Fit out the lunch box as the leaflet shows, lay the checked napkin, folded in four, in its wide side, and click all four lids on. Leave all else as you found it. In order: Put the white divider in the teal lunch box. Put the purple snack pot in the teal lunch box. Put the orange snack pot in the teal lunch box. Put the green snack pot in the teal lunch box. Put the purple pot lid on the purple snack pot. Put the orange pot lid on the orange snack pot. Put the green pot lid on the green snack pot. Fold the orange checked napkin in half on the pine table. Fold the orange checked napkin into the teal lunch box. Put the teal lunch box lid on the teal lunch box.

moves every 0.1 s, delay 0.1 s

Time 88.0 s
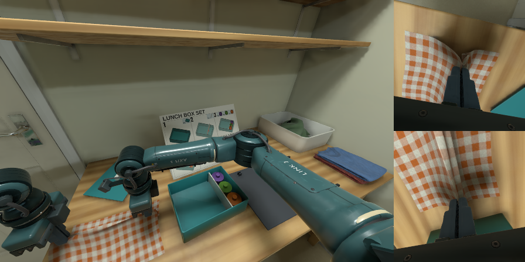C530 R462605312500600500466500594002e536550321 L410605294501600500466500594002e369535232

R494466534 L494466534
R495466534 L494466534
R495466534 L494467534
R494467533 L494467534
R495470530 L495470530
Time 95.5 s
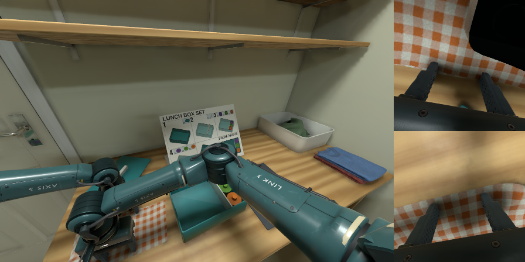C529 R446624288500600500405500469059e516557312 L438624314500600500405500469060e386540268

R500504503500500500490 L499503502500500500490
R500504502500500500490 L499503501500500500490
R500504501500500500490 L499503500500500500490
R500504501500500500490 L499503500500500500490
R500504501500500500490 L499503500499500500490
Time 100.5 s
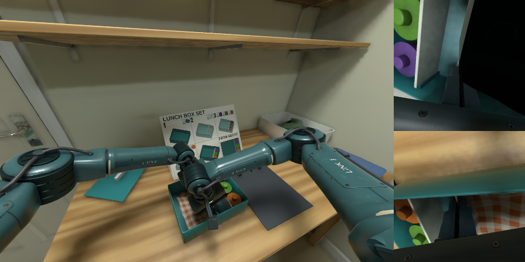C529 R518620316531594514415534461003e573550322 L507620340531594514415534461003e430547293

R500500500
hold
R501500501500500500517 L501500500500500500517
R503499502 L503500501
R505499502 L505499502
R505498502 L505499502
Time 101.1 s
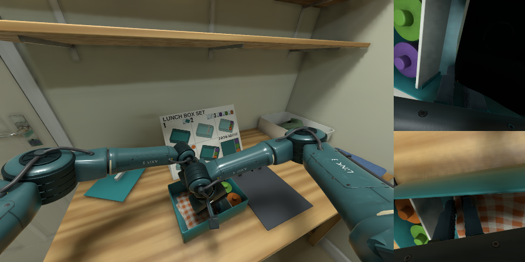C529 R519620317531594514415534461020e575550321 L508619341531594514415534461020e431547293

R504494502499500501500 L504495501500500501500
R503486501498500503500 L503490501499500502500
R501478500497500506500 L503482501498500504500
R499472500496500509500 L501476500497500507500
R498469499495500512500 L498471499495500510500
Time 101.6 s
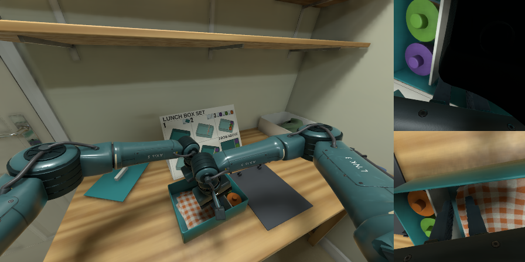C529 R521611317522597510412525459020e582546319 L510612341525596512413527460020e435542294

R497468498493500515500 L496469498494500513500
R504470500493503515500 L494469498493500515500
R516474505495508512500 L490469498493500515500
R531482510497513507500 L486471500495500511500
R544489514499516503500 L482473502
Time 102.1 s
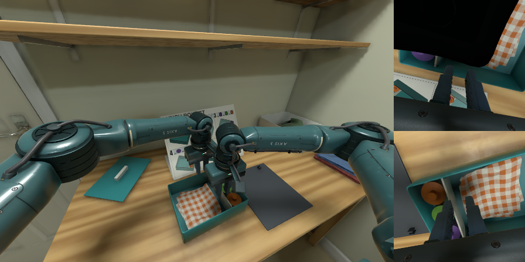C529 R527596319500600500405500468020e601542309 L505596341501600501409501458020e446532293

R551493517500518501500 L482475503499501501500
R553494518500519500500 L484476502500502500500
R553495518500519499500 L491482500500509500500
R553494517500519499500 L499488498500520500500
R551494517500518500500 L509494496500530501500
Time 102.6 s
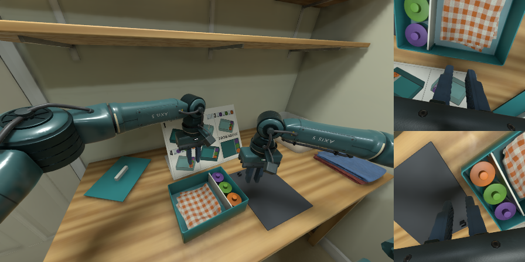C529 R555593329500600500400500503020e620542290 L499585341501600500404501473020e441526292

R548495516500517500500 L517498493500536501500
R539496513500514500500 L522499491500538500500
R527497509500510499500 L523499491500539500500
R516498505500506499500 L524500491500539500500
R507500502 L524500491500539500500
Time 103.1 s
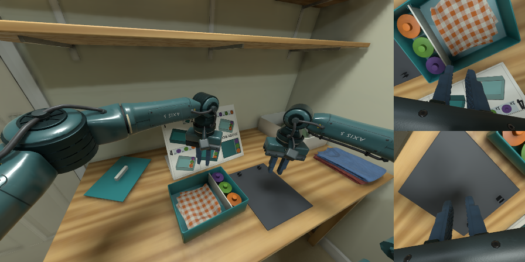C529 R574591335500600500403500525020e625542281 L510584337500600500409500541020e449527293

L523499491500537500500
L521499491500534500500
L518500493500529500500
L514500495500524500500
L510500496500518500500
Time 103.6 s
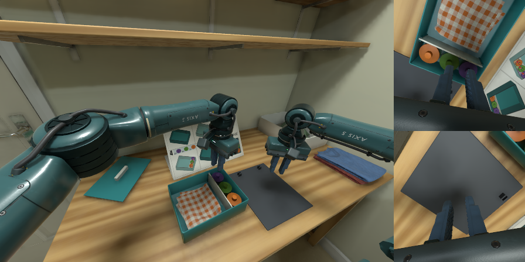C529 R574591335500600500403500526020e625542280 L521583333500600500448500585020e457529292

L507500497500512500500
L504499498500506500500
hold
hold
L500500500500500500500
hold
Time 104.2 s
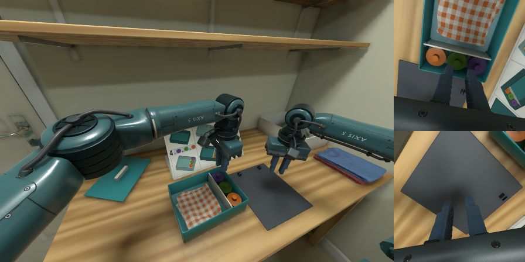C529 R574591335500600500403500526020e625542280 L523583332500600500458500591020e459529292

L491501500500498500525
L475503499500495500500
L460505499500493500500
L450506499500491500500
L446506499500489500500
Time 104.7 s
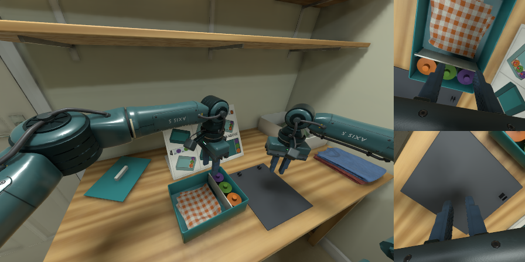C529 R574591335500600500403500526020e625542280 L507585331500600500450500586045e443528293

L444506498500489500500
L445506499500490500500
L444506500500489500500
L445506502499489500500
L445507505499489501500
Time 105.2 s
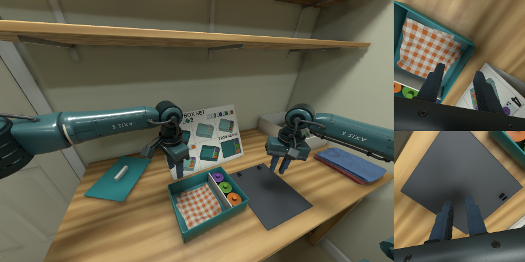C529 R574591335500600500403500526020e625542280 L477588331501600500433500574045e416529287

L446507509500489501500
L447507513500488500500e473501485
L448507518500486500500
L449506522500485500500
L451507525499484500500
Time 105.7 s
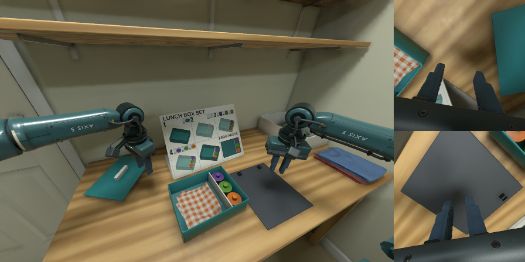C529 R574590335500600500403500526020e625542280 L449591339500600500417500556045e402530280

L453508528500484500500
L455509531500484501500
L456509533500484501500
L459508533501485500500
L462507531501487500500
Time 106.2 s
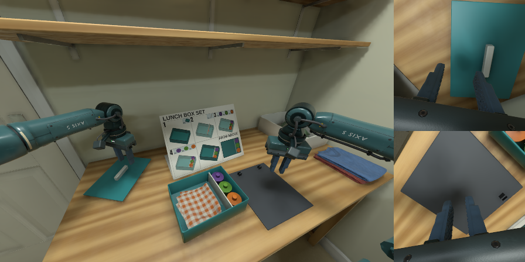C530 R574590335500600500403500526020e625542280 L424596356501600500404501528045e405536283

L469505526500489501500
L479504518500492501500
L488503511501495501500
hold
L500500502
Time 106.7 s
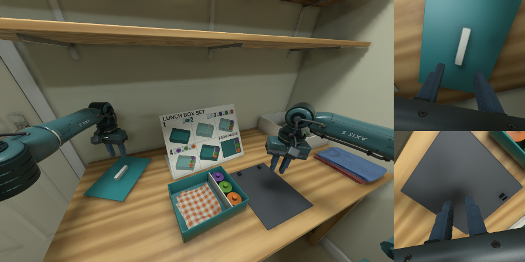C529 R574590335500600500403500526020e625542280 L413598364500600500401500515045e417540289

hold
hold
L500514495
L498527491
L497532491
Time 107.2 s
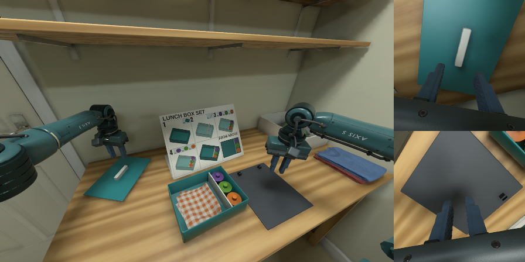C529 R574590335500600500403500526020e625542280 L413604362499600500401499516045e413542287

L499529494
L500527496
L500525498
L500522499
L500518500
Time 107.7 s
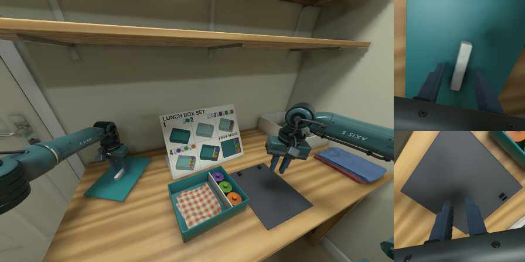C529 R574590335500600500403500526020e625542280 L413618360500600500401500516045e411549286

L500511500
L500504500
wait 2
L500500500500500500460
L500500500500500500460
L500500500500500500460
hold
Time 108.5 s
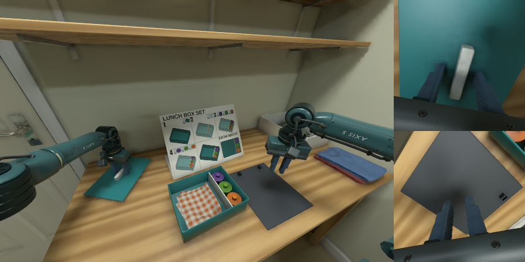C529 R574590335500600500403500526020e625542280 L413621360500600500401500516045e412551286

hold
L500500500500500500461
hold
hold
hold
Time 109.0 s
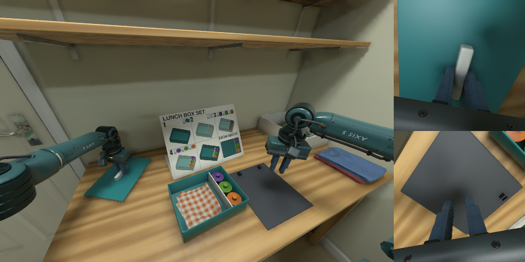C529 R574590335500600500403500526020e625542280 L413621360500600500401500516016e412551286

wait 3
L500494500
L500483499
L502475493500501500500
L507473482500503499500
L511474470500504499500
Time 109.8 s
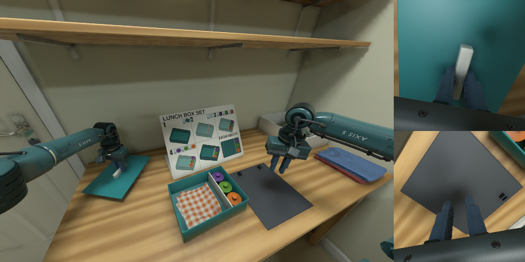C530 R574590335500600500403500526020e625542280 L414614358500600500401500517015e404545283

L515475461500505500500
L519476456499506500500e469478474
L523478455499506500500
L528480458499509499500
L535483462499513499500
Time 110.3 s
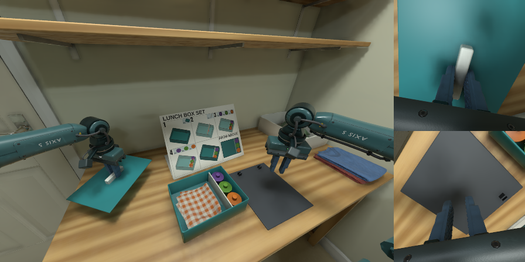C530 R574590335500600500403500526020e625542280 L424601336500600501404499527015e388534269

L542487469499517500500
L548492475500521500500
L551496480500524500500
L552498485499524500500
L554499487499524500500e527495523
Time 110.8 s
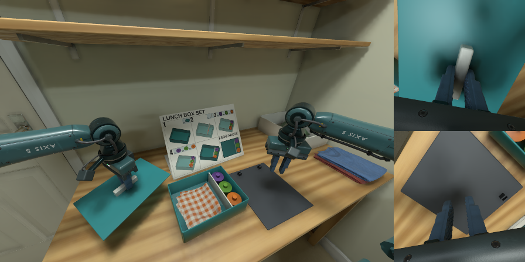C529 R574590335500600500403500526020e625542281 L447596322500600501420500560015e393532273

L554500487500524500500
L551499487500522500500
L546499488500520499500
L538499490500517499500
L527500493500512500500
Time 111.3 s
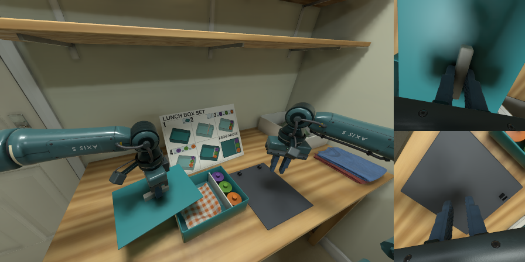C530 R574590335500600500403500526020e625542280 L474596315500600500451500587015e408531284

L516500496500506500500
L507499499
hold
hold
hold
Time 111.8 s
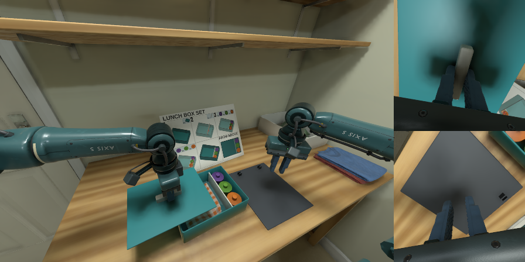C529 R574590335500600500403500526020e625542280 L480596314500600500458500591015e411531285

L514501505
L529501511
L538501515
L540501516
L540502515
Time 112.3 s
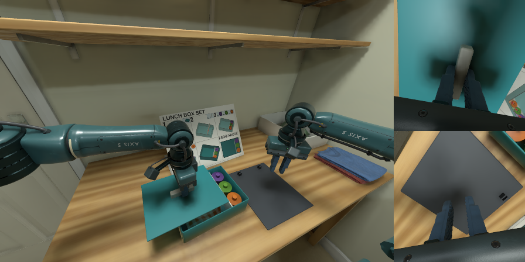C530 R574590335500600500403500526020e625542280 L495597320500600500458500591015e426532291

L540502515
L533503513
L525505510
L513509506
L505513503
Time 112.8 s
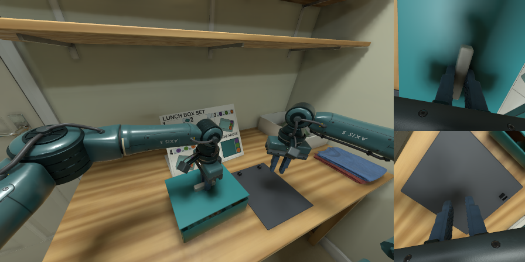C529 R574590335500600500403500526020e625542280 L510600325500600500458500591015e443536294

L501513501
L500510500
L500508500
L500508500
L499509500
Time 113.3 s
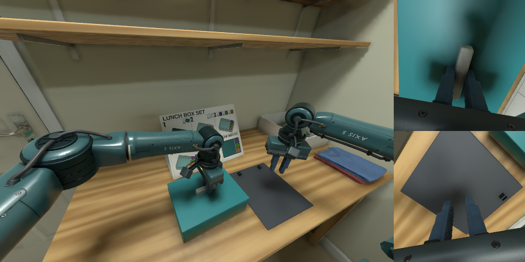C529 R574590335500600500403500526020e625542281 L511605326500600500458500591015e443538294

L499513500
hold
hold
hold
L499507499500500500525
L499502499
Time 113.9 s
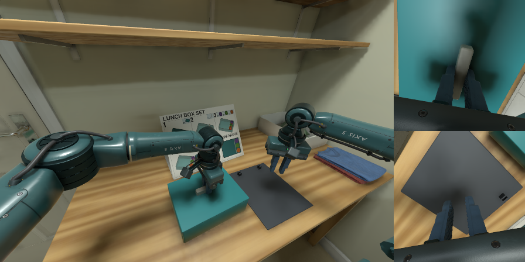C529 R574590335500600500403500526020e625542281 L511605326500600500458500591017e443539294

L499500500
L500496499
L500483499500500500500
L497469498
L487464491
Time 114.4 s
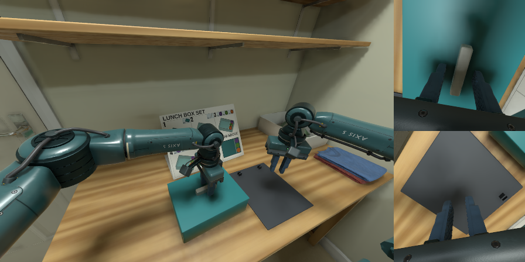C530 R574590335500600500403500526020e625542280 L510598325500600500459500591040e442535294

L476468483
L467475477
L463481474
L464485474e460486487
L467488476
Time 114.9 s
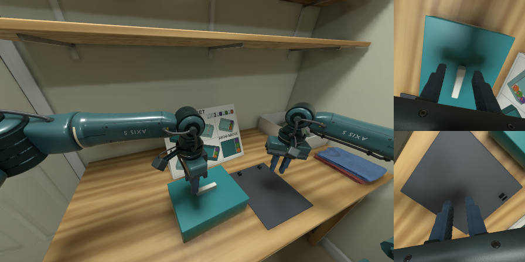C529 R574590335500600500403500526020e625542280 L494585314501600501458500591040e422526289

L475491482
L483494488
L491497494
hold
hold
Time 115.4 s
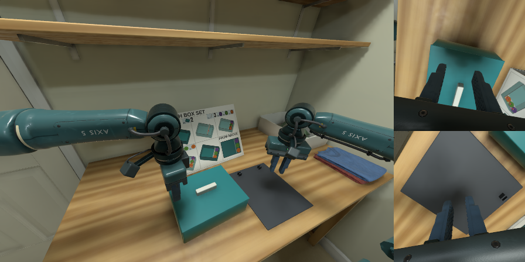C529 R574590335500600500403500526020e625542280 L485582308500600500458500591040e413524285

hold
hold
hold
hold
hold
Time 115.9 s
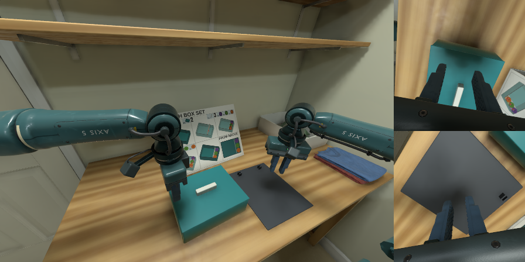C529 R574590335500600500403500526020e625542280 L485582308500600500458500591040e414524285

hold
hold
hold
hold
hold
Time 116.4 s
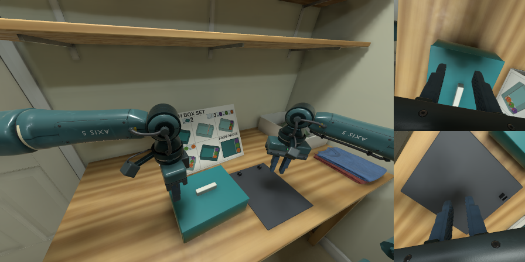C529 R574590335500600500403500526020e625542280 L485582308500600500458500591040e414524285

done
